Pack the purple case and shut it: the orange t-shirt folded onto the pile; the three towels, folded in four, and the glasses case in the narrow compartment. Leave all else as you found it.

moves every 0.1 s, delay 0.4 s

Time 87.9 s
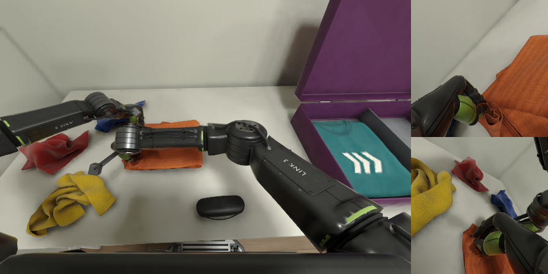C552 R430631325500600500420500560000t515545623i523556625m504554626r487550622l472552609e526576307 L429629370500600500479500402000t514469624i521453624m505453625r488453622l472451609e384560285 E500552

Rt500485500i499508500m500510500r501508499l502508499 Lt500512501i499486499r501491498l501491499
Rt500496500m500503500 L501498499t500503500i500497499r501494499l502494499
Lm500499500
Lr500498500l501498500
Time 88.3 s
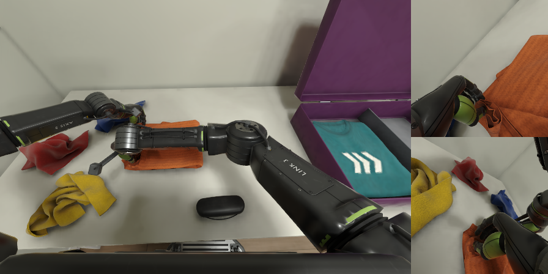C552 R430631325500600500420500560022t515531624i522568625m504567625r487569622l471571610e526576307 L429629370500600500479500402022t515472624i521436626m505434626r487433623l471431610e384560285 E500552

hold
R500498499
L500498499
hold
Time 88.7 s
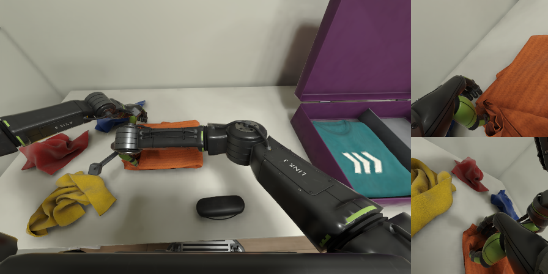C552 R430631324500600500420500560045t515517624i521577625m504576625r487577621l473579610e526576307 L429629370500600500479500402044t515483624i521423625m504424625r488424621l473421609e384560285 E500552

R500498499 L499498500
hold
R500498498 L500498499
L500498499
R500498498 L500497499
